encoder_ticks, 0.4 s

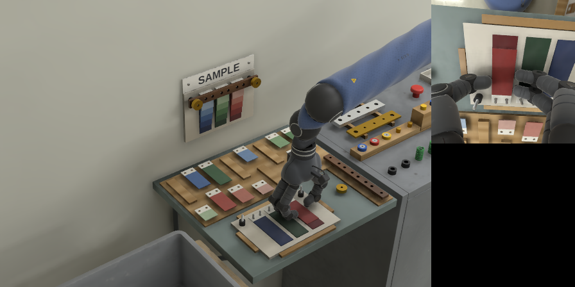R joints 134 29 -113 124 -69 31 99, 593 -78 17, 0 0 -100, 11 99 0, 37, tips 0 -31 159, 15 29 160, -15 29 160. Torso joints 430. Base. Camera -318 1038 1225, 61 -55 -57, -67 -74 0
3574,2379,759,3454,1268,2405,3171,37,0,-31,159,15,29,160,-15,29,160,430,0,0,2048

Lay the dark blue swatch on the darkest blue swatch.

3606,2390,751,3426,1248,2443,3126,38,0,-31,159,15,29,160,-15,29,160,429,0,0,2048
